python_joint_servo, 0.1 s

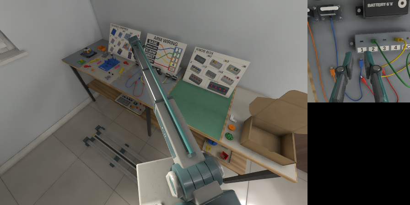R joints -9 95 207 224 -13 -87 -127, 965 91 930, 17 -20 -97, -70 -71 2, 20. Torso joints 579. Base. Camera 29 156 1561, 60 -11 -79, -19 -98 0
arm.servo_j([-0.153, 1.662, 0.207, 0.224, -0.222, -1.522, -2.214])
arm.gripper.move(0.020)
torso.move(0.579)
base.move(0.000, 0.000, 0.000)

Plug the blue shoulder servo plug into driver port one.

arm.servo_j([-0.218, 1.639, 0.185, 0.203, -0.407, -1.401, -2.121])
